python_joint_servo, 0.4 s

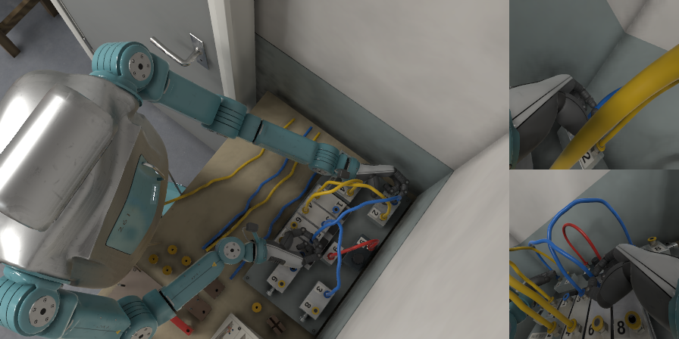R joints 29 5 -63 76 -54 -39 164, 531 91 89, 52 81 -29, 84 -54 0, 0, tips 18 40 106, 19 58 108, 6 44 69. L joints 37 9 -11 45 12 3 83, 711 239 93, 75 -62 -24, -64 -77 0, 0, tips 18 -38 106, 18 -57 108, 7 -44 68. Torso joints 361. Base. Camera 454 -120 1406, -9 24 -97, 95 31 -1
right.servo_j([0.501, 0.080, -1.102, 1.319, -0.941, -0.674, 2.857])
right.gripper.move(0.000)
right.move_thumb(0.018, 0.040, 0.106)
right.move_index(0.019, 0.058, 0.108)
right.move_middle(0.006, 0.044, 0.069)
left.servo_j([0.642, 0.153, -0.193, 0.783, 0.205, 0.059, 1.457])
left.gripper.move(0.000)
left.move_thumb(0.018, -0.038, 0.106)
left.move_index(0.018, -0.057, 0.108)
left.move_middle(0.007, -0.044, 0.068)
torso.move(0.361)
base.move(0.000, 0.000, 0.000)

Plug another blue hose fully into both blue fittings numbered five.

right.servo_j([0.499, 0.082, -1.102, 1.321, -0.940, -0.674, 2.855])
right.gripper.move(0.006)
right.move_thumb(0.017, 0.031, 0.107)
right.move_index(0.018, 0.062, 0.108)
right.move_middle(0.006, 0.044, 0.075)
left.servo_j([0.638, 0.155, -0.192, 0.790, 0.204, 0.054, 1.456])
left.gripper.move(0.006)
left.move_thumb(0.018, -0.032, 0.107)
left.move_index(0.017, -0.063, 0.107)
left.move_middle(0.006, -0.044, 0.074)
